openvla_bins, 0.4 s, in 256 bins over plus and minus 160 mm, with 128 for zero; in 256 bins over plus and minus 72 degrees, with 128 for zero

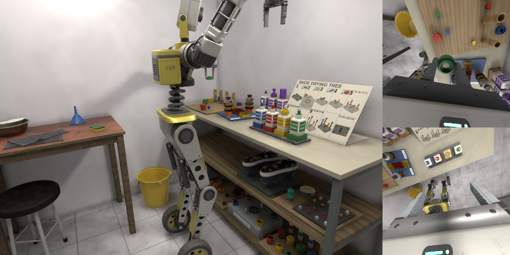R 387 -487 1134, 4 95 30, 34 26 -90, 110. L 139 -377 1834, 4 95 30, 100 -4 0, 40. Base. Camera 1231, -4 -95 -30

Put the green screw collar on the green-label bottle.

128 128 127 128 128 128 255 129 128 128 128 128 128 79 128 128 117
